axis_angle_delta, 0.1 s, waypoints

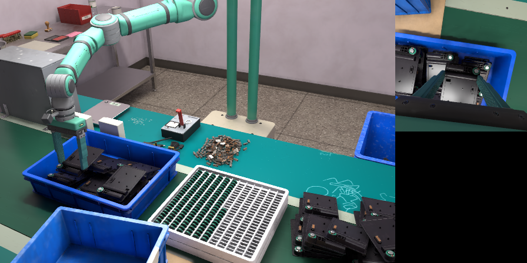R 833 -106 116, 12 3 -99, 3 -100 -3, 93. Camera 1570 811 867, -75 -42 -51, -47 88 -4

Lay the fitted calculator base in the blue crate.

position: 0.1 -0.1 -2.8; rotation: -0.68 -0.73 -0.11 0.6; gripper: 8.3
